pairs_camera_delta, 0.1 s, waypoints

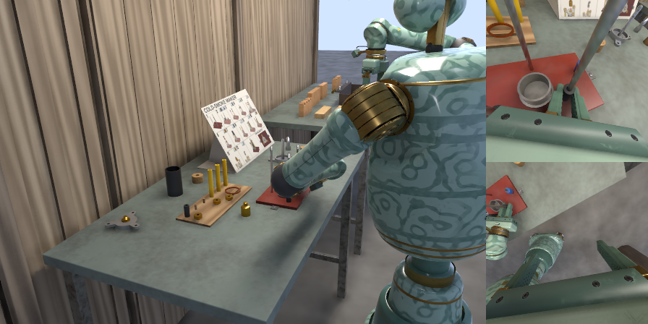R 466 -250 1496, 3 94 35, 63 -29 72, 110. L 196 85 1503, -42 35 83, 82 -23 52, 16. Base. Camera 654, -4 -93 -36

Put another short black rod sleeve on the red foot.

R: position x=-1 y=+0 z=+0 rotation rx=+0.0 ry=-0.5 rz=-0.3 | L: position x=-1 y=-1 z=+0 rotation rx=+0.0 ry=-0.4 rz=-0.2 grip=+10 | base forward=+0 left=+0 turn_left=+0.0
